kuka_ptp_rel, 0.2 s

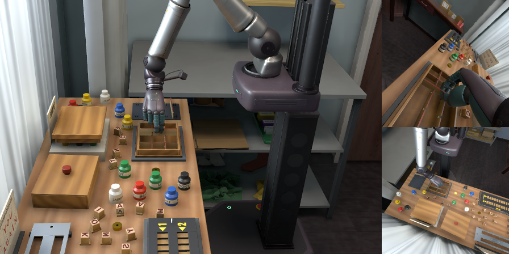R joints -1 47 -4 112 -113 -48 30, 428 107 862, -1 6 -100, 1 100 6, 0, tips 15 41 124, 23 53 125, 6 54 125, -10 43 56, -21 39 53. Torso joints 736. Base. Camera 465 1538 1693, -9 -86 -50, -100 8 5

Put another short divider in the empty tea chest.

PTP_REL {A1 0.09, A2 0.63, A3 0.10, A4 -0.31, A5 0.25, A6 0.16, A7 -0.38}
